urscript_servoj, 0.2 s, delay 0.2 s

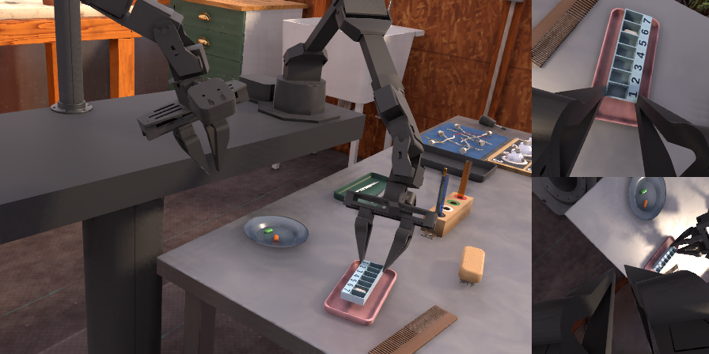R joints 49 19 95 5 48 64, 378 -91 194, 17 28 -94, 28 90 32, 13. L joints 28 50 78 40 34 105, 539 128 31, 17 -50 -85, -96 -29 -2, 35. Camera 930 -584 489, -62 68 -38, 71 70 9
servoj([0.8476, 0.3253, 1.6552, 0.0823, 0.8293, 1.1133]) # right
rq_move(207) # right
servoj([0.4945, 0.8702, 1.3615, 0.6967, 0.5960, 1.8315]) # left
rq_move(121) # left

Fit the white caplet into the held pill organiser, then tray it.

servoj([0.4901, 0.8945, 1.3618, 0.7222, 0.5794, 1.8016]) # left
rq_move(140) # left
